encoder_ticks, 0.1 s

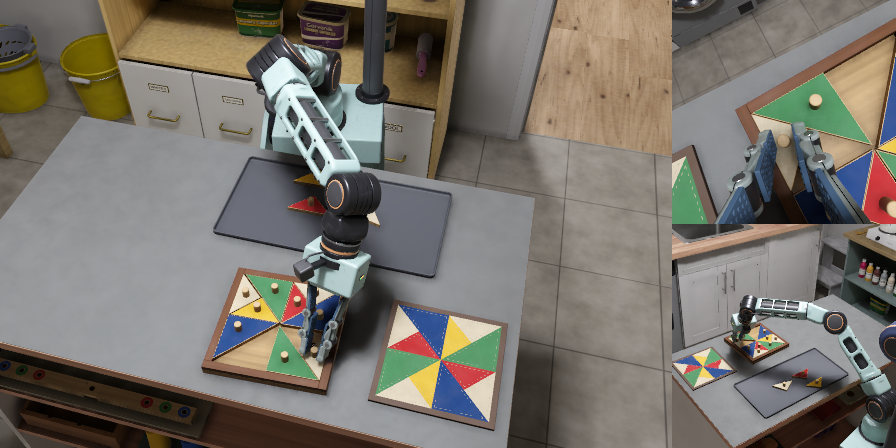R joints 12 49 51 59 120 -70 58, 753 71 47, 44 -19 -88, -39 -92 0, 20. Torso joints 138. Camera 1375 163 1074, -66 -6 -75, -8 100 -1
2182,2607,2623,2718,3415,1255,2709,20,138

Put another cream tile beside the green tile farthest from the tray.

2178,2604,2627,2701,3419,1241,2697,30,138
